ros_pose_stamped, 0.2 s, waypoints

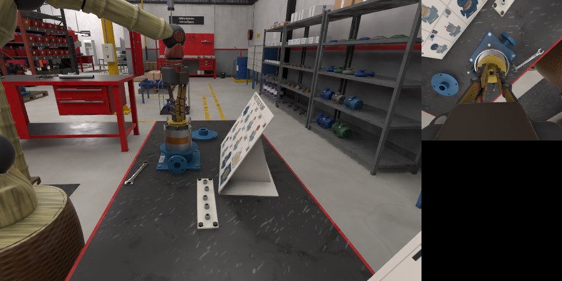R 530 277 201, 0 0 -100, -79 -62 -1, 20. Camera 552 -614 435, 11 93 -36, 99 -12 1
pose: {position: {x: 0.5304, y: 0.2771, z: 0.2005}, orientation: {x: -0.899, y: 0.437, z: -0.001, w: 0.003}}
gripper: {position: 0.0200}

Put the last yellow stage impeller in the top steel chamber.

pose: {position: {x: 0.5303, y: 0.2769, z: 0.1884}, orientation: {x: -0.899, y: 0.437, z: -0.001, w: 0.002}}
gripper: {position: 0.0153}
